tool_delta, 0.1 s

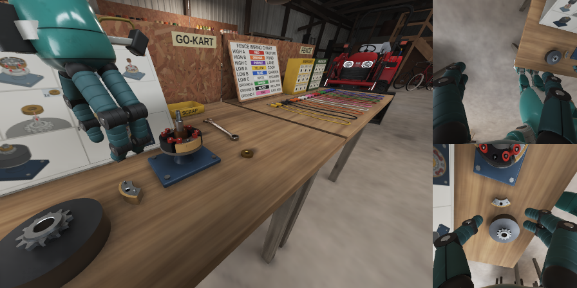R -144 95 173, 0 100 0, 85 0 -52, 70, tips 0 -47 145, 12 40 142, -12 39 141. L -490 -215 -111, 0 100 1, 70 -1 72, 126, tips 0 75 145, 12 -74 147, -12 -74 147. Base. Head -46 30. Camera 211, 0 50 87, 100 0 0

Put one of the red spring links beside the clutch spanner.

R546500485500500488493t500504497i500497498m500499497 L500500500 B500500500
